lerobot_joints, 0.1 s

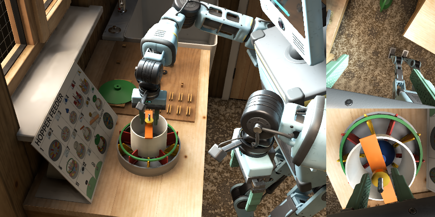R joints 127 21 -110 91 106 -76 167, 509 -87 166, 0 0 -100, 98 -21 0, 37. L joints 17 126 25 110 131 -94 31, 359 376 398, 0 0 -100, 0 -100 0, 110. Torso joints 459. Base. Camera 633 862 1082, -13 -73 -67, -99 15 4
{"right_j1.pos": 126.6, "right_j2.pos": 21.4, "right_j3.pos": -110.1, "right_j4.pos": 90.8, "right_j5.pos": 105.7, "right_j6.pos": -76.2, "right_j7.pos": 167.0, "right_grip.pos": 34, "left_j1.pos": 16.7, "left_j2.pos": 126.4, "left_j3.pos": 25.5, "left_j4.pos": 109.6, "left_j5.pos": 131.1, "left_j6.pos": -94.3, "left_j7.pos": 30.9, "left_grip.pos": 100, "t1.pos": 458.8, "forward.pos": 0.0, "left.pos": 0.0, "turn_left.pos": 0.0}

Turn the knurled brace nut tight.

{"right_j1.pos": 126.4, "right_j2.pos": 21.4, "right_j3.pos": -109.8, "right_j4.pos": 90.8, "right_j5.pos": 105.5, "right_j6.pos": -76.4, "right_j7.pos": 165.0, "right_grip.pos": 38, "left_j1.pos": 16.7, "left_j2.pos": 126.4, "left_j3.pos": 25.5, "left_j4.pos": 109.6, "left_j5.pos": 131.1, "left_j6.pos": -94.3, "left_j7.pos": 30.9, "left_grip.pos": 100, "t1.pos": 458.8, "forward.pos": -0.1, "left.pos": 0.0, "turn_left.pos": 0.0}
